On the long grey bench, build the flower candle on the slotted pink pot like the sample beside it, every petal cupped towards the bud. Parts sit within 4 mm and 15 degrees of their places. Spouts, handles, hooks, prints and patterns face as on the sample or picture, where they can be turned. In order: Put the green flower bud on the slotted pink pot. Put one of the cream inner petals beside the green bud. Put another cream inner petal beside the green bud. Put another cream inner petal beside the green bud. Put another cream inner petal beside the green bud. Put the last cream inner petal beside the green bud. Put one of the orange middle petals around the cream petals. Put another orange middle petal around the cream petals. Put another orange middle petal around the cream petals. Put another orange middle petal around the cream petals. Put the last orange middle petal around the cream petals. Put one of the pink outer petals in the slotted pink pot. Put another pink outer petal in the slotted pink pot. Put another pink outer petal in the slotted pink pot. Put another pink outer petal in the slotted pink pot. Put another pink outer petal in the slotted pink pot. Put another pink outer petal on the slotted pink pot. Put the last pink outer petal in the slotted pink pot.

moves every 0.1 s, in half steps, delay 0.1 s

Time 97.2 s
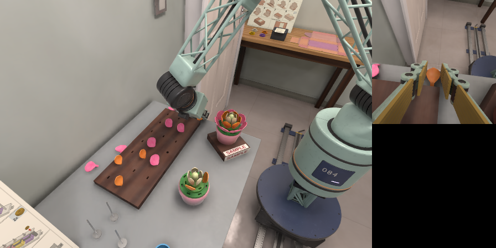C543 R522651428530576557589500454033e567492389

R498492494
R496492493
R495492491
R495492491
R495494491
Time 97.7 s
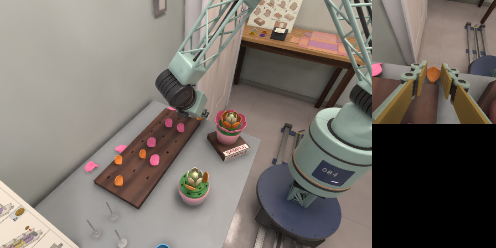C543 R521648426530576557589500454033e568491388

R495494491
R494494489
R494496489
R493498488
R494500489
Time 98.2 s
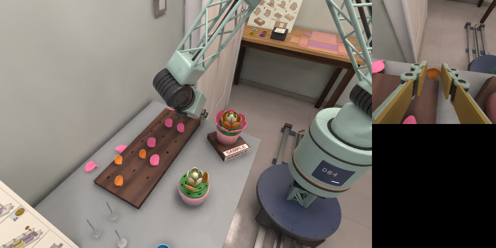C543 R520646424530576557589500454033e568491387

R496502493
R499502498
hold
hold
R506490511
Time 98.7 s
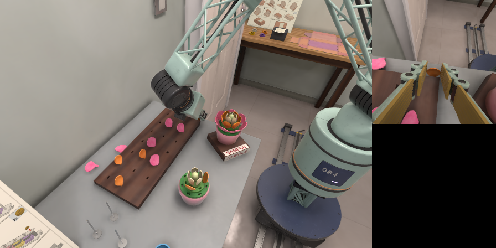C543 R519646422530576557589500454033e568491386

R511476520497498500500
R513458528490488498500
R507452528482478494500
R478460521475466489500
R442480509469456487500
